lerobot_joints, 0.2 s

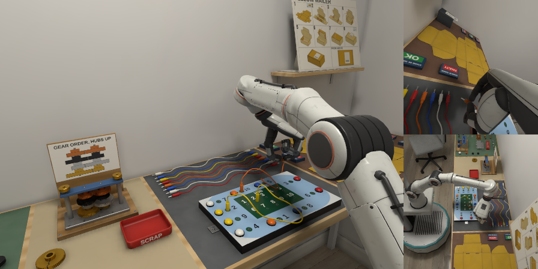R joints 16 40 50 -76 119 57, 659 -315 44, -2 2 -100, -44 -90 -1, 0, tips 24 54 154, 26 78 156, 9 63 92, -14 60 82, -31 58 75. Torso joints 296. Base. Camera 91 312 419, 84 -45 -31, -48 -88 -3
{"j1.pos": 16.4, "j2.pos": 40.3, "j3.pos": 50.1, "j4.pos": -76.4, "j5.pos": 118.9, "j6.pos": 56.9, "grip.pos": 0, "thumb_x.pos": 24.4, "thumb_y.pos": 53.6, "thumb_z.pos": 154.2, "index_x.pos": 26.1, "index_y.pos": 78.3, "index_z.pos": 156.1, "middle_x.pos": 9.3, "middle_y.pos": 63.4, "middle_z.pos": 92.5, "ring_x.pos": -14.2, "ring_y.pos": 59.9, "ring_z.pos": 82.4, "little_x.pos": -31.1, "little_y.pos": 58.3, "little_z.pos": 74.8, "t1.pos": 296.0, "forward.pos": 0.0, "left.pos": 0.0, "turn_left.pos": 0.0}

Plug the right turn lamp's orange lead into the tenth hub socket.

{"j1.pos": 15.9, "j2.pos": 36.7, "j3.pos": 52.3, "j4.pos": -78.8, "j5.pos": 121.9, "j6.pos": 45.6, "grip.pos": 0, "thumb_x.pos": 25.4, "thumb_y.pos": 57.6, "thumb_z.pos": 152.2, "index_x.pos": 27.1, "index_y.pos": 74.3, "index_z.pos": 154.0, "middle_x.pos": 9.3, "middle_y.pos": 63.2, "middle_z.pos": 90.3, "ring_x.pos": -14.3, "ring_y.pos": 60.8, "ring_z.pos": 80.4, "little_x.pos": -30.1, "little_y.pos": 59.3, "little_z.pos": 72.8, "t1.pos": 295.9, "forward.pos": -0.2, "left.pos": -0.1, "turn_left.pos": 0.0}
